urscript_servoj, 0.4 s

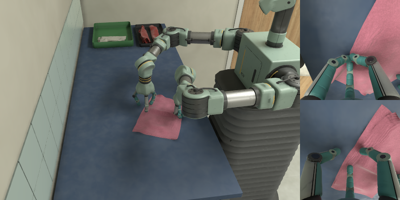R joints 86 28 -95 87 -124 100 58, 548 -140 19, 0 0 -100, -87 49 0, 56, tips 0 -36 147, 31 18 147, -32 18 147. L joints 90 7 -102 110 -123 94 109, 380 -40 14, 0 0 -100, 83 56 0, 3, tips 0 7 145, -2 -3 144, -16 -10 144. Torso joints 341. Base. Camera 660 934 874, -10 -79 -61, -99 13 0
servoj([1.5088, 0.4885, -1.6561, 1.5166, -2.1600, 1.7423, 1.0063]) # right
rq_move(154) # right
set_thumb([0.000, -0.036, 0.147]) # right
set_index([0.031, 0.018, 0.147]) # right
set_middle([-0.032, 0.018, 0.147]) # right
servoj([1.5699, 0.1257, -1.7810, 1.9163, -2.1474, 1.6434, 1.9027]) # left
rq_move(249) # left
set_thumb([0.000, 0.007, 0.145]) # left
set_index([-0.002, -0.003, 0.144]) # left
set_middle([-0.016, -0.010, 0.144]) # left
set_torso([0.341])
set_base([0.000, 0.000, 0.0000])

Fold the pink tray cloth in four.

servoj([1.4960, 0.4851, -1.6569, 1.5135, -2.1644, 1.7329, 1.0115]) # right
set_thumb([0.000, -0.036, 0.146]) # right
servoj([1.5676, 0.1257, -1.7822, 1.9122, -2.1472, 1.6411, 1.8995]) # left
rq_move(243) # left
set_thumb([0.000, -0.010, 0.135]) # left
set_index([-0.020, 0.011, 0.128]) # left
set_middle([0.001, 0.000, 0.134]) # left
set_base([0.000, 0.000, -0.0001])
